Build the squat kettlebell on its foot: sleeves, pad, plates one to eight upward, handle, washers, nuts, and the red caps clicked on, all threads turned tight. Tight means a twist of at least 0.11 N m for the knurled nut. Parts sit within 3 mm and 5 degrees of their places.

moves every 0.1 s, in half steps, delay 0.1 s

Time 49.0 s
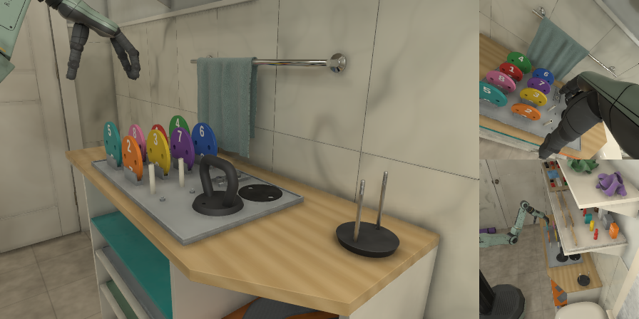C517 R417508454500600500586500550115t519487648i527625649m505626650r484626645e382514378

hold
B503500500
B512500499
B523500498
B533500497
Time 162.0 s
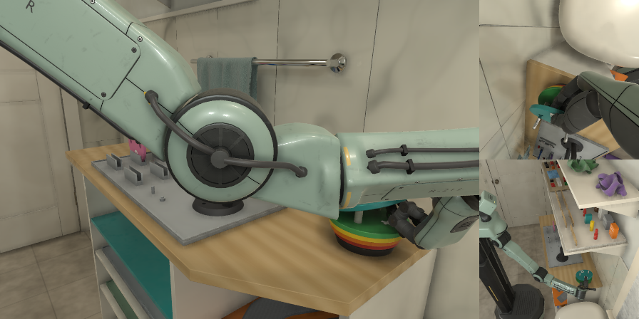C517 R571558383470511595508599490005t519542648i531565649m509567649r487551567e496520328

R503498500468502496500i501500500
R500504503468500493500t501499500i500501500m500500499
R498508504468500493500t501499500m500500499
R497508508467500492500t500497500i500503500m500502500
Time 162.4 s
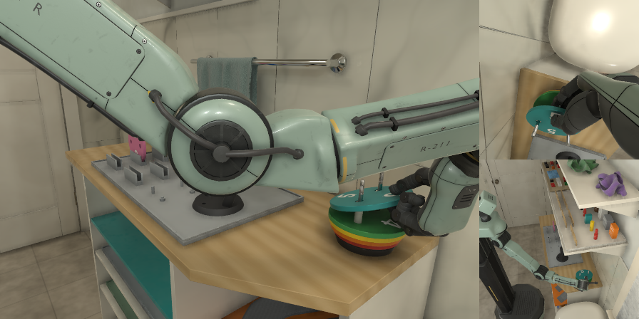C517 R572558383472536589511593466008t519541648i532567650m509570650r487551567e495520333

R496506511467500492500t500494500i500508499m499506499r500499504
R498508510468500493500t500493500i499511499m499509499r500498506
R499508508466500495500i498509498m499509499r500499506
R499506508465500493500i497505499r500499507
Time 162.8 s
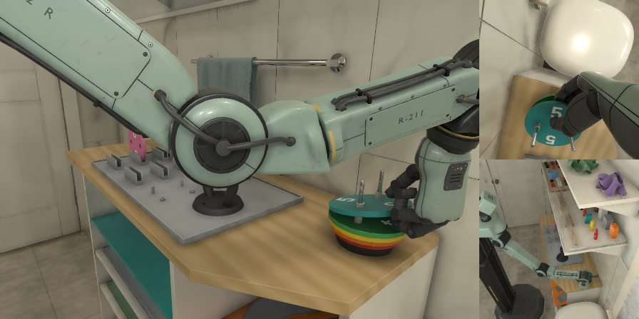C517 R572561384475558578516582445024t519536648i533578650m508580650r487550570e494520340

R501506504468498493500r500499506
R506504492482498497500i499499501m500501500r500499505
R511502480494500500500i500497501
R513500475i501495500m500497499r500500502
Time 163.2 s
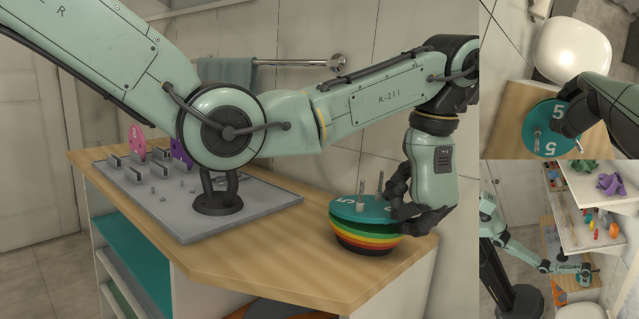C517 R572563384477574563520567429032t519533648i530584649m508584650r487549578e494518347

R513496473i501495500m500497500
R517486467i500495500
R522474468499498498500i500498500m500494498
R530464495498486489500m500496499
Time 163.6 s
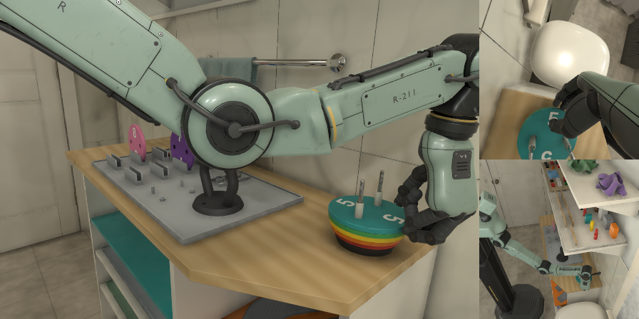C517 R577561377478574563520567429027t519533648i531578650m508581650r487549580e498515343

R538458536496472477500i500501500m500498500
R531452582494462468500
R513450613496454464500
R487452627496450464500
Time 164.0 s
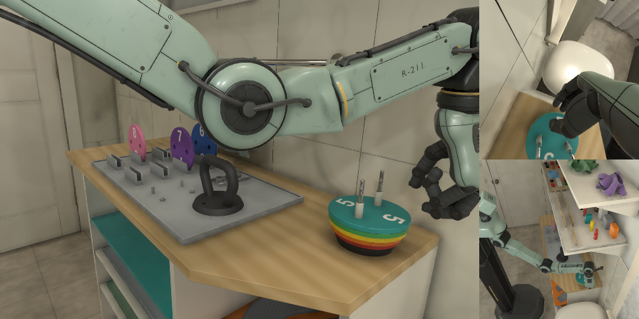C517 R583553385477579557543561433026t519533648i531578650m508579650r487549580e499512348

R461458626495452467500
R432466617495456473500
R411474605495458478500
R396480594494462481500
